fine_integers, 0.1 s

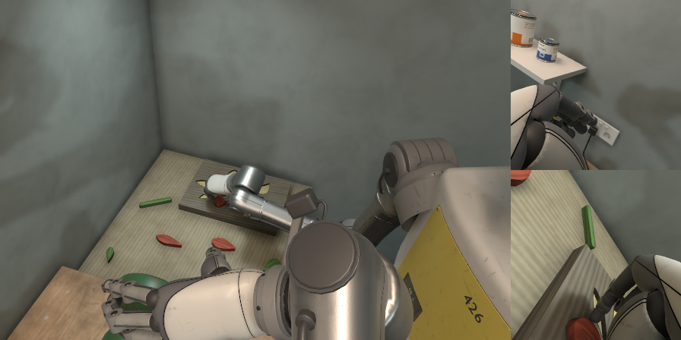R 397 -655 46, -14 -36 -92, 90 -43 3, 25, tips 14 21 134, 17 75 135, 7 48 68, -11 47 60. L 512 -24 629, 34 -72 -60, -91 -42 0, 104, tips 9 10 133, 25 -112 135, 6 -113 135, -11 -113 131. Camera 475 233 1039, -15 -71 -69, -99 13 9
39661,-65501,4581,24305,15233,-4602,2453,1373,2098,13386,1724,7516,13531,720,4826,6792,-1070,4664,6047,51153,-2389,62917,20674,-13113,10265,10370,877,987,13311,2492,-11248,13484,649,-11252,13532,-1139,-11325,13128

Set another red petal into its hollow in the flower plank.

39613,-65550,4751,24306,15233,-4605,3489,1273,1398,13387,1624,8516,13531,720,4726,7492,-1070,4565,6647,51158,-2376,62915,20665,-13111,10280,10370,878,986,13311,2493,-11249,13484,649,-11251,13532,-1139,-11325,13128
